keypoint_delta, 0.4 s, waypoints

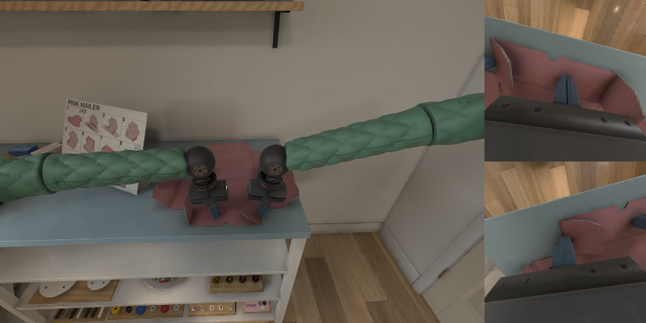R 61 544 476, -14 99 0, -99 -14 -3, 0. L -86 545 471, 14 99 0, -99 14 -2, 0. Base. Head -2 35. Camera 564, 0 58 81, 100 0 0

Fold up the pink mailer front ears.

R502490501505500501505501501 L498489500491501500501500500 B500500500
